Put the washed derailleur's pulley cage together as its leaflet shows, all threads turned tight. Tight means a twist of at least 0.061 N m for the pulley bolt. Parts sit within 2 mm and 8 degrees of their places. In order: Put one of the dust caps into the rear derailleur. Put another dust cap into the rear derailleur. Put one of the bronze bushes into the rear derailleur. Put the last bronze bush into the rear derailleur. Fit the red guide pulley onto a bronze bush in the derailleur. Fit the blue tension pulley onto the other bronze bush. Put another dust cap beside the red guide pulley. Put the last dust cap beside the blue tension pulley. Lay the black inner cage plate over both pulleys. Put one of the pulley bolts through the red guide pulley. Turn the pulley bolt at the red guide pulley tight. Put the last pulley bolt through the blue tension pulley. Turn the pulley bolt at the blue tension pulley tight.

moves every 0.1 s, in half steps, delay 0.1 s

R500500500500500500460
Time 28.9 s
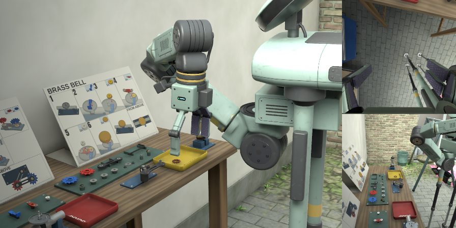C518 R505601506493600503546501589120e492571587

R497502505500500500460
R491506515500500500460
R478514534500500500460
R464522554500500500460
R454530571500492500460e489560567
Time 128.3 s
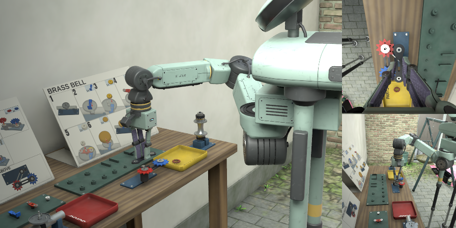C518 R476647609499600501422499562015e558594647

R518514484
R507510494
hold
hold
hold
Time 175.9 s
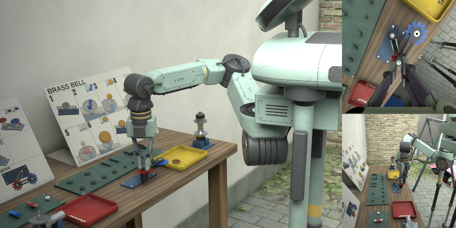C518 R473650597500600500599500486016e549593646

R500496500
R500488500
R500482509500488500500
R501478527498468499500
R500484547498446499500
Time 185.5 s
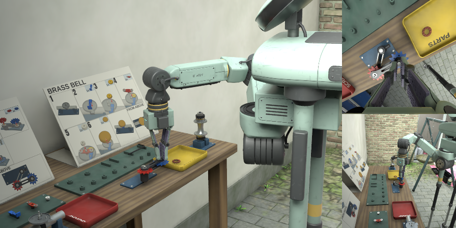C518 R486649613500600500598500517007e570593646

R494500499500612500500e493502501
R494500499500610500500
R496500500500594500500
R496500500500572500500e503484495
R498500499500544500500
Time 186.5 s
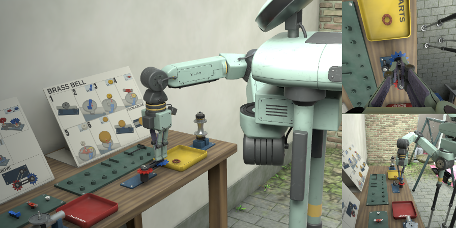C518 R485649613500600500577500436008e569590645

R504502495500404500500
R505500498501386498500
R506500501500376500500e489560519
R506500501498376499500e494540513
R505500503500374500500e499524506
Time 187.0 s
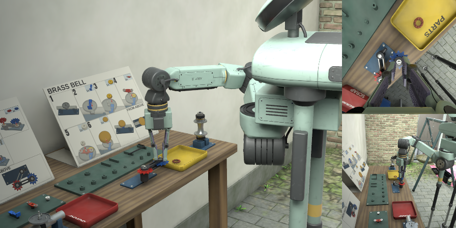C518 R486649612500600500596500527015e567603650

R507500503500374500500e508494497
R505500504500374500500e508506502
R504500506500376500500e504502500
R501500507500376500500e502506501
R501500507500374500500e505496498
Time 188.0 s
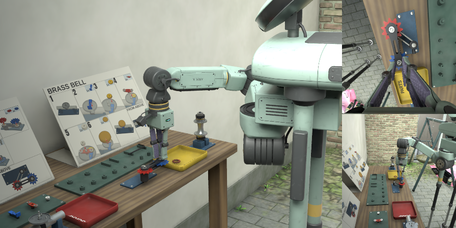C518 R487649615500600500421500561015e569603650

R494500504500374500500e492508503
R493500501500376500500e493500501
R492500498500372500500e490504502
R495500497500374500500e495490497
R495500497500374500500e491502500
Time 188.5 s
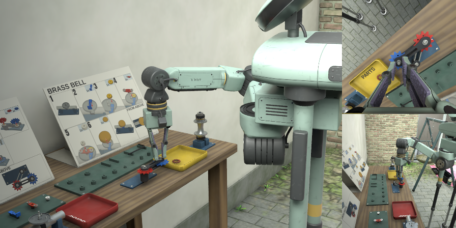C518 R485649615500600500415500448015e567603650

R495500496500376500500e492496498
R496500494500376500500e490508502
R498500495500394500500
R498500495500420500485
R498502499500480500500
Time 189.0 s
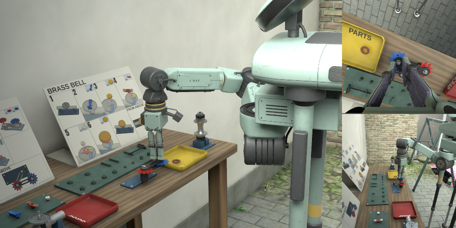C518 R484649614500600500483500401014e564607651

R501500503500542500500
R503500503500590500500e518458489
R505500504500614500500
R505500504500626500500
R505500503500626500500
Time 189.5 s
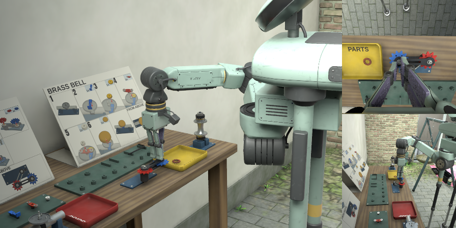C518 R485649616500600500416500446007e568599648

R506500501500628500500e515468487
R507500499500624500500e512480492
R507500499500626500500e507498499
R506500496500626500500e507498499
R504500495500626500500e504502500
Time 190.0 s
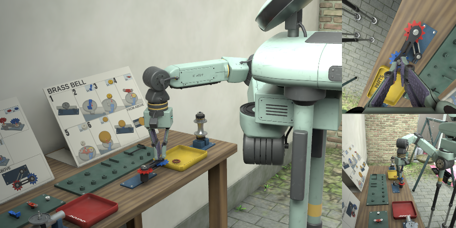C518 R486649616500600500408500540007e571594646

R505500494500626500500e504502502
R503500493499628502500e505496498
R502500492499628502500e502502501
R500500491500626500500e501494498
R499500493500624500500e496500500
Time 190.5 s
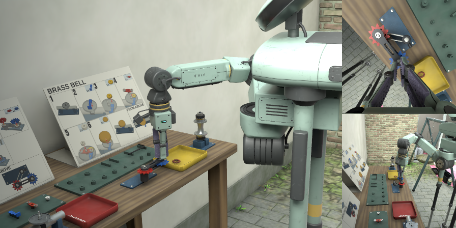C518 R487649614500600500506500600007e572593646

R497500492500624500500e494508504
R496500494500626500500e494508504
R494500493499626502500e497504503
R494500495500626500500e492504503
R493500497500624500500e494496499
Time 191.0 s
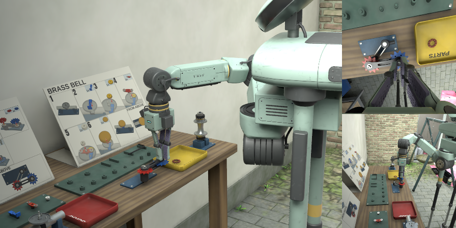C518 R486649613500600500587500550007e570594647

R492500498500626500500e493500501
R494500499500626500500e496494498
R493500501500622500500e493502501
R495500502500606500500e497492497
R497500503500584500500
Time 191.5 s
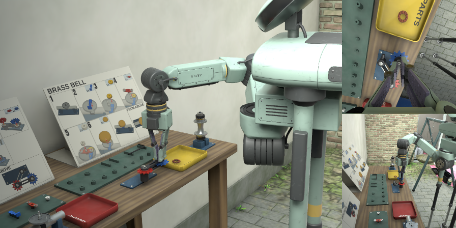C518 R485649613500600500586500449007e568593646

R499500502500550500500
R500500500500520500500
hold
hold
R503500499500468500510
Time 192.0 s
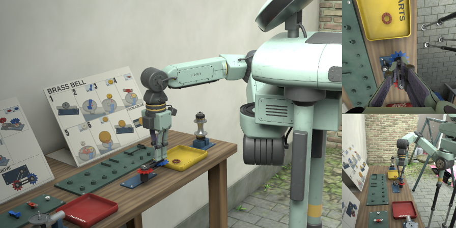C518 R484649613500600500572500430007e569590645

R503500497500434500508
R505500498500404500500e491548520
R505500498500388500500
R507500499500378500500
R506500501500374500500e495536511
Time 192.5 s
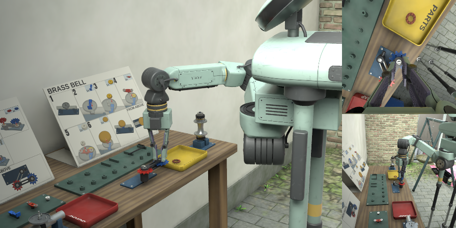C518 R486649612500600500600500505015e567601649

R505500503500374500500e499524506
R505500504500376500500e507500499
R505500504500376500500e506504501
R504500506500374500500e507496499
R502500505500374500500e504506502
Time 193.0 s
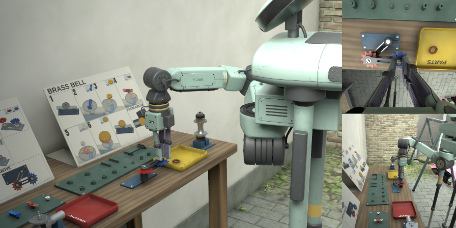C518 R487649613500600500540500591015e568604650

R501500507500374500500e504500500
R499500506500376500500e504498500
R498500508500374500500e503496499
R497500505500376500500e500500500
R496500505500374500500e497504501
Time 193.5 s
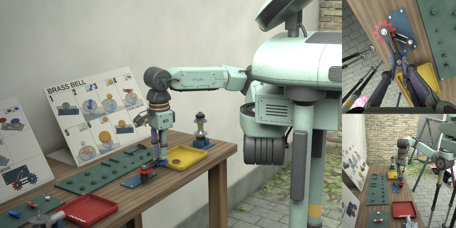C518 R487649615500600500436500577015e569604650

R494500504500374500500e498494499
R492500503500374500500e493502501
R493500501500374500500e494496499
R494502499500374500500e492508503
R495500497500376500500e494496499
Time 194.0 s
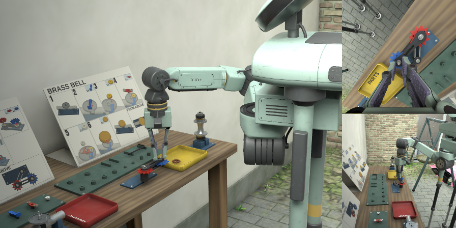C518 R485649616500600500406500467015e567604650

R494500495498374499500e490504502
R495500496500376500500e494496499
R495500496500378500500e493502501
R498500495500394500500
R498500495500418500485
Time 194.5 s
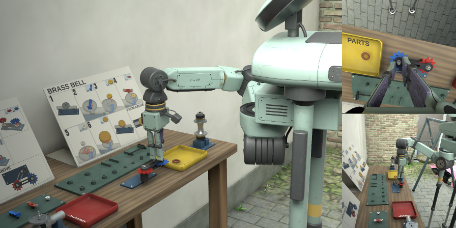C518 R484649614500600500472500404015e565605650

R500500500500482500500
R501500503500542500500
R502500505500590500500
R503500503500614500500e520450485
R505500504500624500500
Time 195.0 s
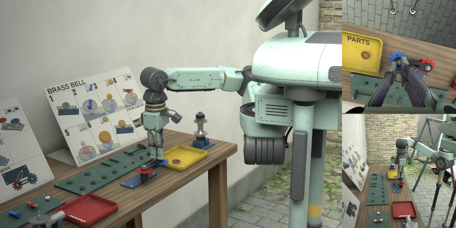C518 R484649615500600500439500421007e567601649

R505500503500626500500
R506500501500624500500e515468487
R506500501500626500500e510480492
R507500499500624500500e503502499
R506500496500626500500e505498498
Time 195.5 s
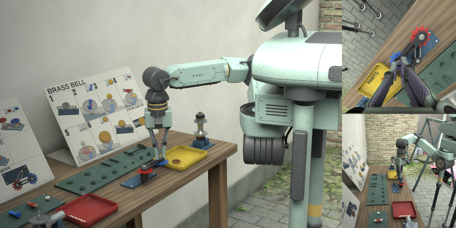C518 R486650616500600500402500520007e571594646

R506500496500624500500e503500499
R504500495500624500500e502502501
R503500493500626500500e502502501
R503500493500626500500e499506502
R502500492500626500500e497502501
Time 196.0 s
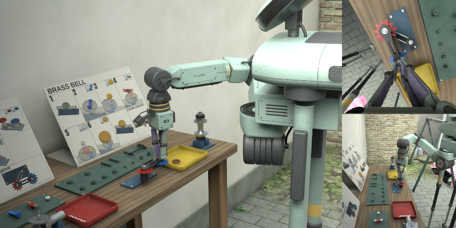C518 R487650615500600500473500596007e572594646

R499500493500626500500e498496499
R497500492500624500500e497498501
R496500494500624500500e495502502
R496500494500626500500e492504503
R494500495500624500500e492504503
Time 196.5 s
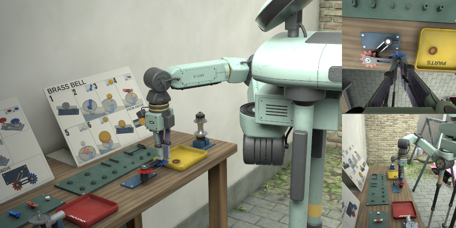C518 R487650613500600500574500568007e570594646

R493500497500628500500e494496499
R493500497500624500500e493500501
R494500499500624500500e496494498
R493500501500622500500e495502502
R495500502500608500500e499492497
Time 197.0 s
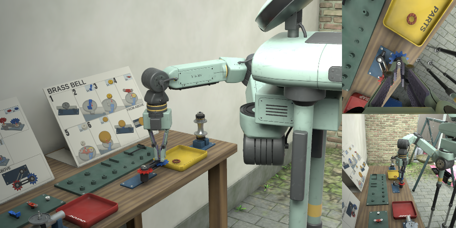C518 R485650613500600500594500465007e569593646

R495500502500586500500
R497500501500550500500
hold
hold
hold
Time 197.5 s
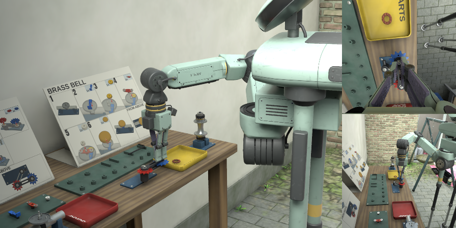C518 R484650613500600500572500431007e569590645

R501500498500468500510
R503500497500436500508
R505500498500404500500e493548519
R507500499500388500500
R507500499500378500500
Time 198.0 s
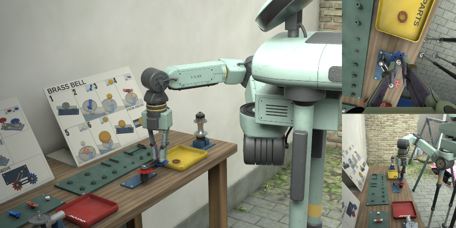C518 R485649613500600500599500484015e568598648

R506500501500376500500e497536512
R505500503500376500500e499522506
R505500504500376500500e504508502
R505502504500372500500e504510502
R504500506500376500500e508494497
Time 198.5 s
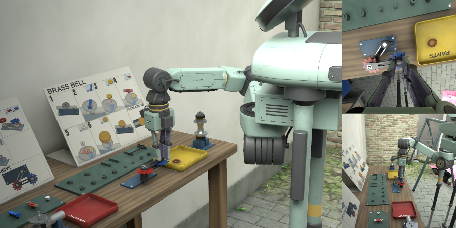C518 R487650613500600500560500580015e568604650

R502500505500374500500e503500499
R501500507500376500500e505494498
R499500506500376500500e503498499
R499500506500376500500e503498499
R497500505500374500500e500502500
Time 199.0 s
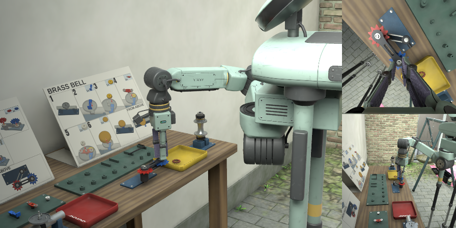C518 R487650615500600500445500583015e569604650

R495500506500374500500e496502500
R494500504500376500500e493504501
R493500501500374500500e493502501
R494500499500374500500e495492497
R494500499500376500500e491500500
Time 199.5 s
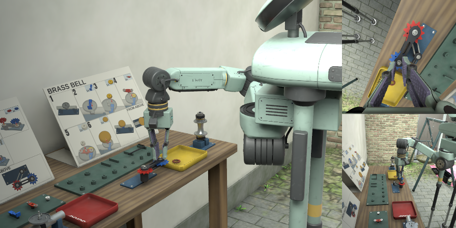C518 R486650616500600500400500500015e568604650

R494500499500374500500e494496499
R493500497500376500500e490504502
R495500496500376500500e494496499
R496500494500380500500e493502501
R498500495500394500500
